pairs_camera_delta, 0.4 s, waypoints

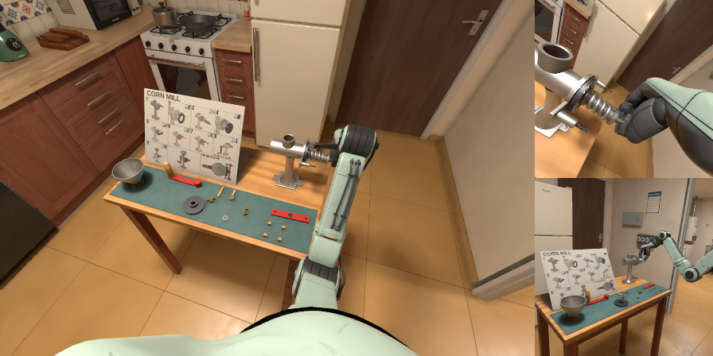R 229 -62 819, 2 55 84, 30 -80 52, 7, tips 20 42 148, 30 69 150, 10 68 149, -13 50 69. Base. Head 31 49. Camera 739, 0 -66 -75

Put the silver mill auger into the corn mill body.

position x=-12 y=-8 z=-3 rotation rx=-0.9 ry=+1.7 rz=-2.7 grip=-7 thumb thumb_x=+5 thumb_y=+36 thumb_z=-17 index index_x=-4 index_y=-19 index_z=-8 middle middle_x=-3 middle_y=-17 middle_z=-9 ring ring_x=+0 ring_y=+1 ring_z=-1 | base forward=+0 left=+0 turn_left=+0.1 | head pan=-0.1 tilt=+0.0
